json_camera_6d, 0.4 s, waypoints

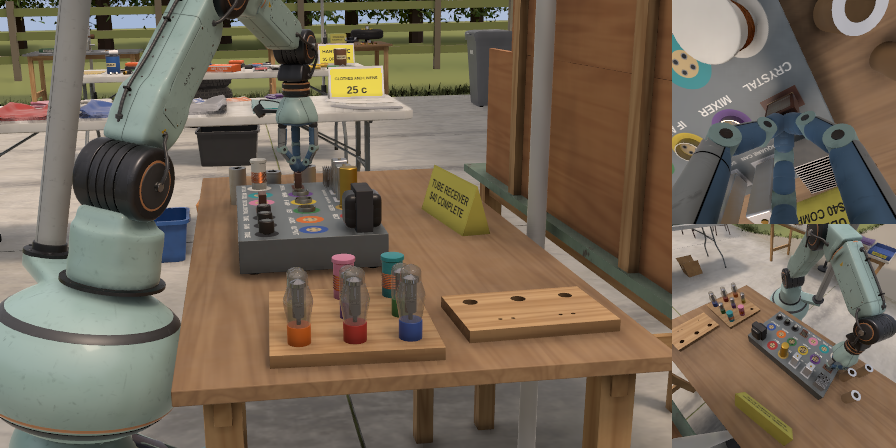R -82 -128 1823, 2 97 25, 79 -17 60, 0, tips 0 -6 146, 5 3 146, -5 3 146. Base. Camera 459, -2 -97 -26
{"arm": {"position": [-0.082, -0.128, 1.823], "rotation": [-0.619, -0.188, 0.763, 0.785, -0.168, 0.596], "gripper": 0.000, "thumb": [0.000, -0.006, 0.146], "index": [0.005, 0.003, 0.146], "middle": [-0.005, 0.003, 0.146]}, "base": [0.000, 0.000, 0.000]}

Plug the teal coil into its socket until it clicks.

{"arm": {"position": [-0.075, -0.165, 1.783], "rotation": [-0.619, -0.185, 0.763, 0.785, -0.162, 0.598], "gripper": 0.034, "thumb": [0.000, -0.029, 0.147], "index": [0.025, 0.015, 0.147], "middle": [-0.026, 0.015, 0.147]}, "base": [0.000, 0.000, 0.000]}
